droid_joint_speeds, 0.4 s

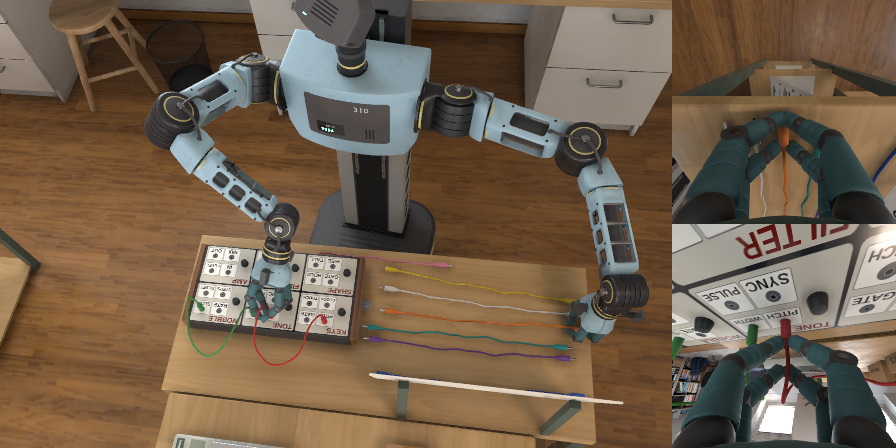R joints 120 21 -126 109 63 -62 15, 555 -81 94, 66 -9 -74, 13 99 0, 2, tips 18 -6 131, 19 12 131, -19 6 131, -19 -7 130. L joints 111 85 -122 69 -77 81 -11, 401 599 18, 2 -12 -99, 99 13 0, 0, tips 18 3 131, 19 -5 131, -19 -9 131, -19 9 131. Torso joints 646. Base. Camera 965 296 1383, -45 -19 -87, -26 96 -8

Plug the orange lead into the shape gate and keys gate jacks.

[0.13, 0.06, 0.08, 0.11, 0.12, -0.08, -0.06, 0.84, 0.000, -0.053, 0.008, 0.000, 0.048, 0.008, 0.000, 0.054, 0.010, 0.000, -0.051, 0.010, 0.16, 0.09, 0.16, 0.10, -0.12, 0.28, 0.07, 1.00, 0.000, 0.000, 0.000, 0.000, 0.000, 0.000, 0.000, 0.000, 0.000, 0.000, 0.000, 0.000, 0.000, 0.000, 0.000, 0.000]
